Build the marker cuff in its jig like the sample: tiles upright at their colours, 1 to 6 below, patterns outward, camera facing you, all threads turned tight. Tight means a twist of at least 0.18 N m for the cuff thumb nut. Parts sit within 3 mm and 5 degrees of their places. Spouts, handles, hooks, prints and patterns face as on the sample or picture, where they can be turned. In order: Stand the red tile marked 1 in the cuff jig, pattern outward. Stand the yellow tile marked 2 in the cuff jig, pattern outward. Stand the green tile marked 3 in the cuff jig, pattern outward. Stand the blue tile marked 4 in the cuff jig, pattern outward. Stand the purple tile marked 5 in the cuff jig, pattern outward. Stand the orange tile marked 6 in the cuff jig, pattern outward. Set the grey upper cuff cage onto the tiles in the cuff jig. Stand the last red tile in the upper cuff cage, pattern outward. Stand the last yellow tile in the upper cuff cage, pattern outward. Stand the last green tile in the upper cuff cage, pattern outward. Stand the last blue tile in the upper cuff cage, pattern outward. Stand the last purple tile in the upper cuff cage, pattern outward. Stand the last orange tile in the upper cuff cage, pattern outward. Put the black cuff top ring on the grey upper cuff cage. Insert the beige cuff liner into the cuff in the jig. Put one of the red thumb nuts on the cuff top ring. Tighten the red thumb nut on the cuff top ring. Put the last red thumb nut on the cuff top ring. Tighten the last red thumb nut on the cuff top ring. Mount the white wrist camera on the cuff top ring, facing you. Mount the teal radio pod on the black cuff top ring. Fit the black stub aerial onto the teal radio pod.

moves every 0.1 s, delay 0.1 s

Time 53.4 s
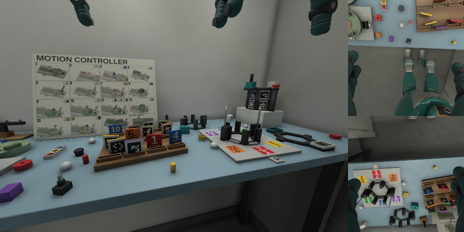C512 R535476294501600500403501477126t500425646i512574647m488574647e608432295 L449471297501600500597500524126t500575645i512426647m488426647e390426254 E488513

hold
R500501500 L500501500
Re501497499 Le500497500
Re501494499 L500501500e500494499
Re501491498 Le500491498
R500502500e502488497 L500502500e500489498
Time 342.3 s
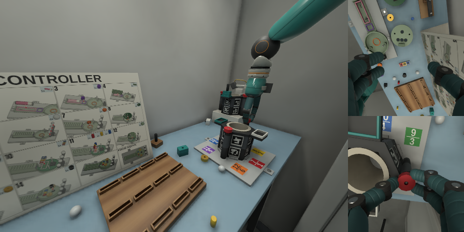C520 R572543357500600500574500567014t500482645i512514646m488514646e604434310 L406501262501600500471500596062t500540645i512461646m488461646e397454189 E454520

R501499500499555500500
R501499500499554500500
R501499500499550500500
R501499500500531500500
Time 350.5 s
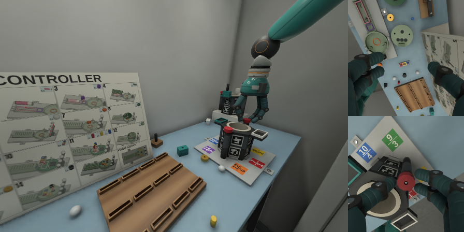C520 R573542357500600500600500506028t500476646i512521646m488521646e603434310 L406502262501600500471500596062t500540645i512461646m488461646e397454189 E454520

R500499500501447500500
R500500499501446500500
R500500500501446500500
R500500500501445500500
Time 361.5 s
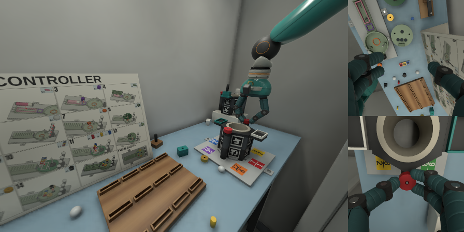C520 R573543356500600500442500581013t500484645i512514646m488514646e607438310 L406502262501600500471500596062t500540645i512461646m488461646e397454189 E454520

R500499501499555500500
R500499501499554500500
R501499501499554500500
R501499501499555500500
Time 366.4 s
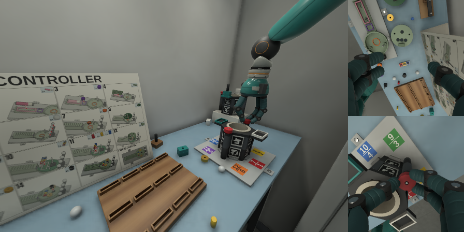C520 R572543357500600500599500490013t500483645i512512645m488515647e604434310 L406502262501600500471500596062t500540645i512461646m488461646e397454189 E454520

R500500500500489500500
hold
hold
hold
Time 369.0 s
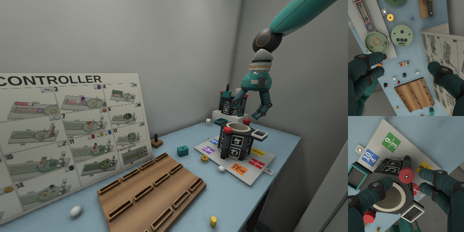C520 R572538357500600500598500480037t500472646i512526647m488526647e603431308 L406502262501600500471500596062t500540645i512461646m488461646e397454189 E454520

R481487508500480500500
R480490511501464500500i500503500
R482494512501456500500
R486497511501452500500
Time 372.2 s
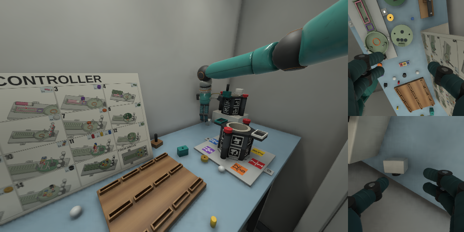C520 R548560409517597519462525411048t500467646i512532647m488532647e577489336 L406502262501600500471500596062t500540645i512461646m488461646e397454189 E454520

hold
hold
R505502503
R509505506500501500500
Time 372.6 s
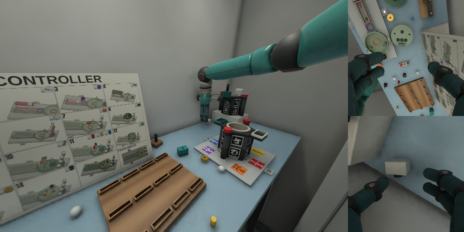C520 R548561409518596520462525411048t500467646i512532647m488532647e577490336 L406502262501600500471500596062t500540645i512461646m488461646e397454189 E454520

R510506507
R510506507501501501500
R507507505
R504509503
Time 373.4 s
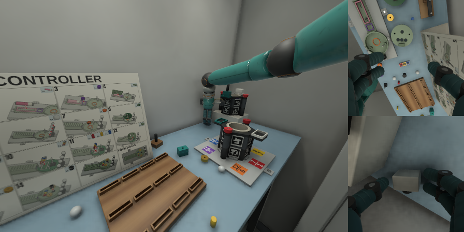C520 R554568413517596520461525412048t500467646i512532647m488532647e575493336 L406502262501600500471500596062t500540645i512461646m488461646e397454189 E454520

hold
R500500500
Rt500505500i500496500m500496500
Rt500506500i500495500m500495500
Rt500506500i500495500m500495500
Rt500506500i500495500m500495500
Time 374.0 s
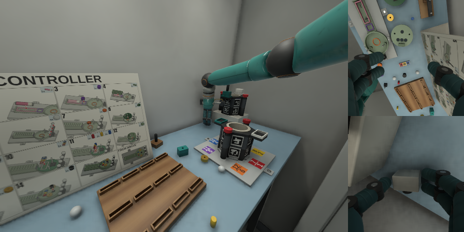C520 R554568413517596520461525412041t500471646i512529647m488529647e575493336 L406502262501600500471500596062t500540645i512461646m488461646e397454189 E454520

Rt500506500i500495500m500495500
Rt500502499i500499500m500499500
Rt500514495i500490497m500490497
Rt500527488i500480493m500480493
Rt500535483i500473490m500473490
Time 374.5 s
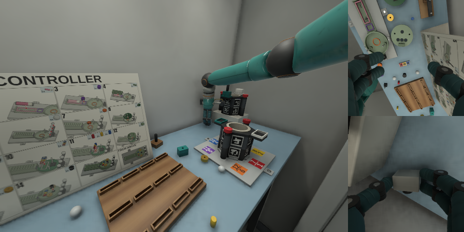C520 R554568413517596520461525412035t500474646i512527647m488527647e575493336 L406502262501600500471500596062t500540645i512461646m488461646e397454189 E454520

Rt500533484i500473490m500473490
Ri500472490m500472490
hold
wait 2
R495493494
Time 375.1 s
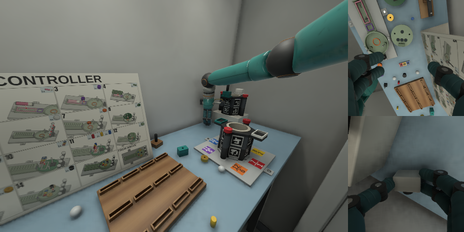C520 R554568413517596520461525412032t500477644i512526646m488526646e575493336 L406502262501600500471500596062t500540645i512461646m488461646e397454189 E454520

R489485488
R485478481
R483473474
R486465473
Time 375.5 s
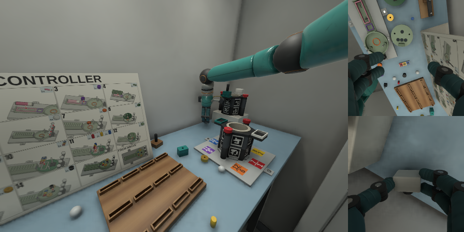C520 R549562408517596521461526412032t500477644i512526646m488526646e579490335 L406502262501600500471500596062t500540645i512461646m488461646e397454189 E454520

R492458474
R496455475499501500500e518470495
R499454475499503501500e517469494
R502456471500513504500e519469491
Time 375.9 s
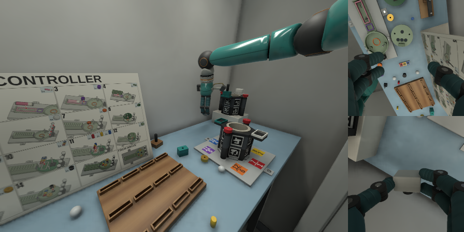C520 R545544397517596521460526412032t500477644i512526646m488526646e588478333 L406502262501600500471500596062t500540645i512461646m488461646e397454189 E454520

R506461468500525508500
R510471467501537511500
R511482467501546513500
R511491470500549513500
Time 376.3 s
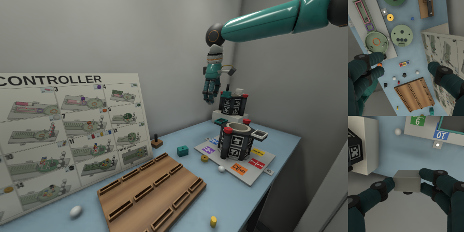C520 R547528383513597518430522432032t500477644i512526646m488526646e598464327 L406502262501600500471500596062t500540645i512461646m488461646e397454189 E454520

R512496473499550513500
R513499474498551512500
R513499474497551511500
R512500474496551511500
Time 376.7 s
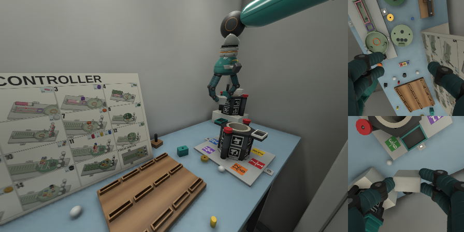C520 R552525370506599512400506501032t500477644i512526646m488526646e605448318 L406502262501600500471500596062t500540645i512461646m488461646e397454189 E454520

R512500475495551510500t500531486i500472489m500472489
R512500475494551509500
R513500475493551508500e501477478
R513500475492551507500
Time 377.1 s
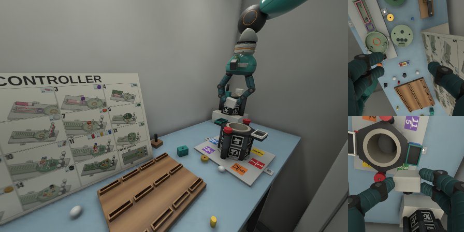C520 R557525359497600505430494571032t500477644i512526646m488526646e605433308 L406502262501600500471500596062t500540645i512461646m488461646e397454189 E454520

R512500475491551506500
R513500475490550505500
R513500474490550504500e503487480
R512500474489550504500e511495480
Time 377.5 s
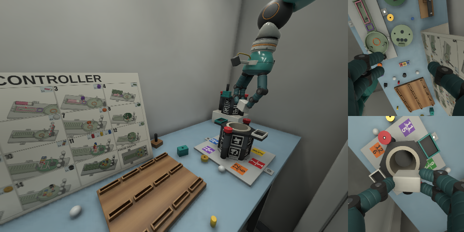C520 R563525347489599499500501600032t500477644i512526646m488526646e605423298 L406501262501600500471500596062t500540645i512461646m488461646e397454189 E454520

R512502475487548504500e512498482
R511513478487543502500e507501491
R508523483489536501500e505505500
R504525490494521501500e503508508
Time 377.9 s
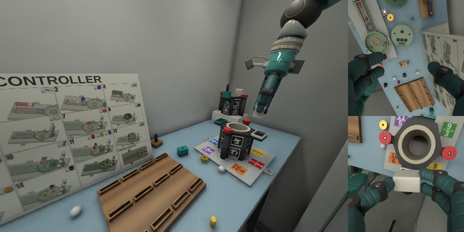C520 R568527336481598493566518573032t500477644i512526646m488526646e609422291 L406502262501600500471500596062t500540645i512461646m488461646e397454189 E454520

R501520497
R501512499
R500505500
hold
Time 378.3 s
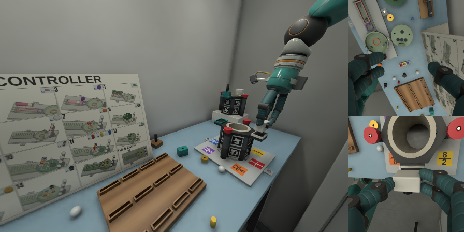C520 R569536333479597492578522558032t500477644i512526646m488526646e610425294 L406502262501600500471500596062t500540645i512461646m488461646e397454189 E454520

hold
hold
R501500500500500499500
R500502499502502497500
R499504499503502496500
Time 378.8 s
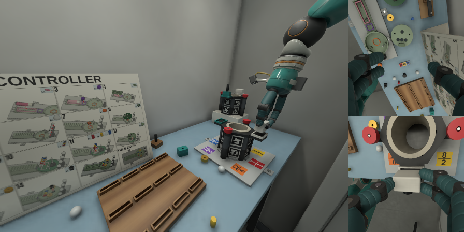C520 R569536334479598492578521559032t500477644i512526646m488526646e610425295 L406502262501600500471500596062t500540645i512461646m488461646e397454189 E454520

R499504499503502497500
R500504499502501498500
R500504500
R500505499
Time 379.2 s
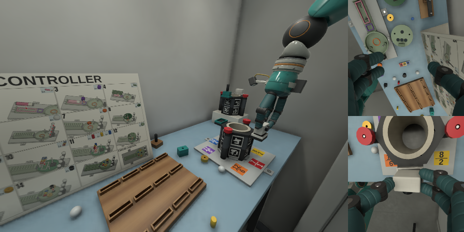C520 R569538333484599497581515557032t500477644i512526646m488526646e607424296 L406502262501600500471500596062t500540645i512461646m488461646e397454189 E454520

R500505500
R500506500
hold
R500500500
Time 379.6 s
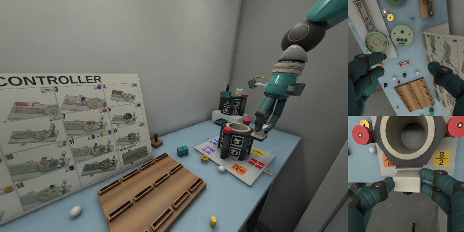C520 R569540333484599497580515557032t500477644i512526646m488526646e607425297 L406502262501600500471500596062t500540645i512461646m488461646e397454189 E454520

hold
hold
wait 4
R500502500
R500505500t500530487i500471488
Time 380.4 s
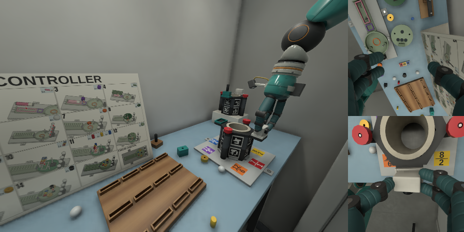C520 R569540333484599497581515557032t500477644i512526646m488526646e607425297 L406502262501600500471500596062t500540645i512461646m488461646e397454189 E454520

R500508500
R500509500
R500510500t500532484i500474490m500474490
hold
R500511500
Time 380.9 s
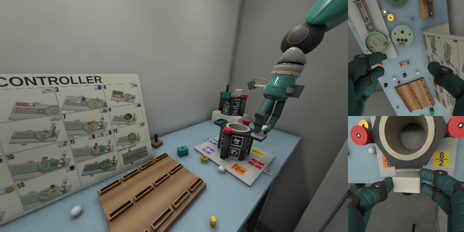C520 R569541334484599497580515557032t500477644i512526646m488526646e607425298 L406502262501600500471500596062t500540645i512461646m488461646e397454189 E454520

hold
R500511500
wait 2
R500502501500500500500
R500505501
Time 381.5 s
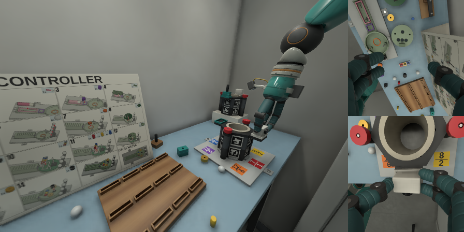C520 R569541334484599497581514557032t500477643i512526646m488526645e607425299 L406502262501600500471500596062t500540645i512461646m488461646e397454190 E454520

R500508500
R500500500 L500501501
hold
hold
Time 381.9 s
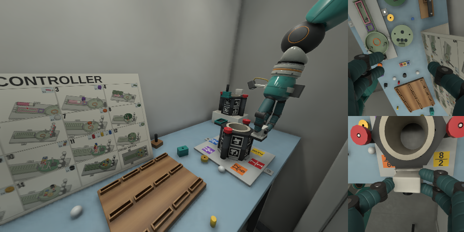C520 R569541334484599497581514557032t500477644i512526646m488526646e607425298 L406502262501600500471500596062t500540645i512461646m488461646e397454189 E454520

hold
hold
hold
R500500500499501500500 L500501500
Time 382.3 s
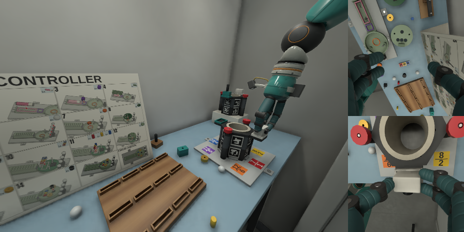C520 R569541333484599497581514557032t500477644i512526646m488526646e607425298 L406502262501600500471500596062t500540645i512461646m488461646e397454189 E454520

R500499500
R500499500500500500500
hold
hold
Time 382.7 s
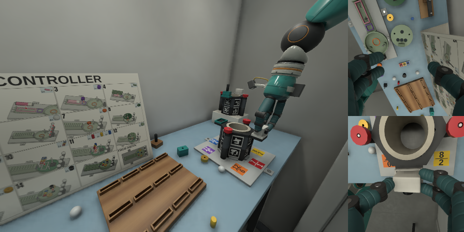C520 R569541333485599497581514557032t500477644i512526646m488526646e607424297 L406502262501600500471500596062t500540645i512461646m488461646e397454189 E454520

Rt500517494i500486496m500486496
Rt500499500i500499500m500499500
Rt500499500i500501500m500501500
Rt500498500i500502500m500502500
Rt500497500i500503500m500503500
Rt500497500i500503500m500503500
hold
Rt500496501i500502500
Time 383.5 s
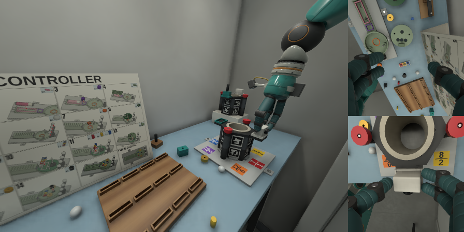C520 R569540333484599497581515557041t500472644i512530646m488530646e607424297 L406502262501600500471500596062t500540645i512461646m488461646e397454189 E454520

Rt500496501m500501500
hold
R500497500i500501500
R501492500t500498500m500501500
R501489499
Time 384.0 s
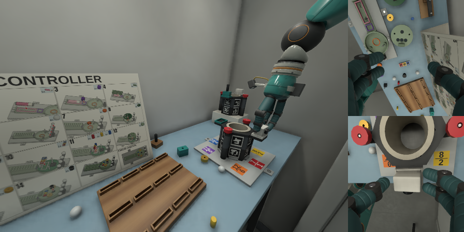C520 R569540333484599497581515557046t500468645i512532646m488531646e607424297 L406502262501600500471500596062t500540645i512461646m488461646e397454189 E454520

R500488499
R500491500
R500496501
hold
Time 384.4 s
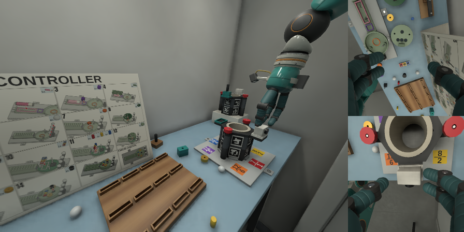C520 R569535333484599497581515557048t500466645i512532646m488532646e607422293 L406502262501600500471500596062t500540645i512461646m488461646e397454189 E454520

hold
hold
R492494501501495500500t500504500i500495500m500496500
R483489503502488499500
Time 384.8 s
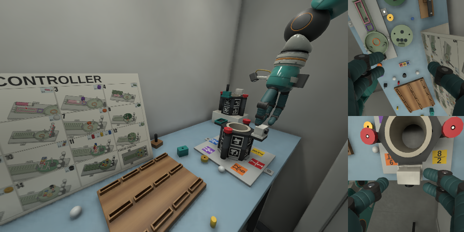C520 R569535333484599497580514558048t500467645i512532646m488532646e607422293 L406502262501600500471500596062t500540645i512461646m488461646e397454189 E454520

R469489505503479498500t500504500i500495500m500496500
R457492507504472497500t500504500i500496500m500496500
R450495509505467496500t500502500i500498500m500499500
R448498509505465496500t500513497i500490498m500490498
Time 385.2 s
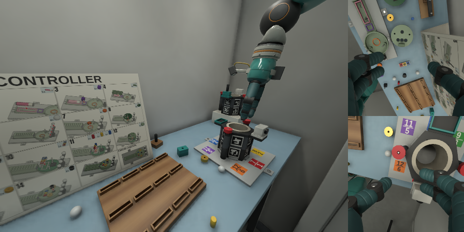C520 R553530336489599497555508583038t500472645i512526646m488527646e606425299 L406502262501600500471500596062t500540645i512461646m488461646e397454189 E454520

R451500509504467497500t500503500i500498500m500498500
R454501509503469498500t500513497i500490498m500490498
R454506510503470498500t500495502i500504501m500503501e485580547
R453513510503469497500e469579543
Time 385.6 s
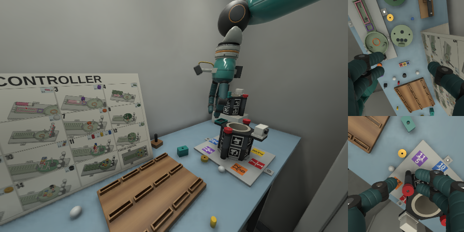C520 R532531340495600499509502600021t500481643i512519645m488520645e605448318 L406502262501600500471500596062t500540645i512461646m488461646e397454189 E454520

R455522508502471496500e460570534
R461532506501475497500m500502501e459558523
R471541504501481498500t500499500
R482546502501488499500
